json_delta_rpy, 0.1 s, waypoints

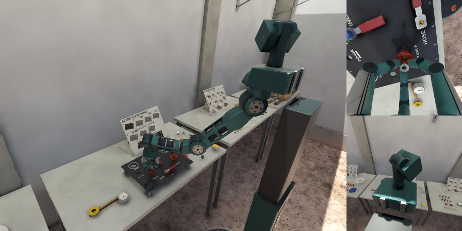R 495 280 128, -1 0 -100, -68 73 1, 23, tips 0 -19 151, 17 10 152, -18 10 152. Base. Camera -239 830 899, 65 -64 -42, -69 -72 4

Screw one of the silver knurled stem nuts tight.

{"arm": {"position": {"x": 0.1, "y": -0.8, "z": -0.2}, "rotation": {"roll": -0.2, "pitch": -0.5, "yaw": 28.5}, "grip": 0.16, "thumb": {"thumb_x": 0.0, "thumb_y": -1.0, "thumb_z": 1.0}, "index": {"index_x": 1.0, "index_y": 0.0, "index_z": 0.0}, "middle": {"middle_x": -0.5, "middle_y": -0.5, "middle_z": -0.6}}, "base": {"forward": -0.2, "left": 0.0, "turn_left": 0.0}}
